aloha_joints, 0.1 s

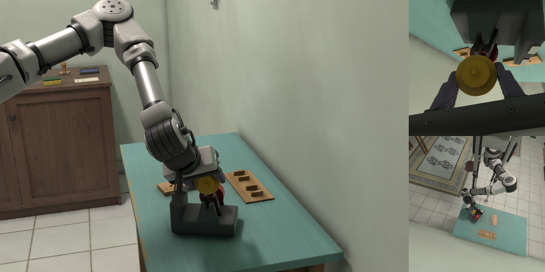R joints -32 108 115 125 120 95 13, 707 -35 133, 50 52 -69, -86 42 -30, 56. Torso joints 672. Camera 433 -993 608, 25 90 -35, 96 -28 -3
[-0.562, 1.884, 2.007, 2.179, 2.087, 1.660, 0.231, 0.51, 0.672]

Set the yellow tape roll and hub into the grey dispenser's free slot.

[-0.545, 1.869, 2.036, 2.176, 2.112, 1.667, 0.215, 0.42, 0.672]
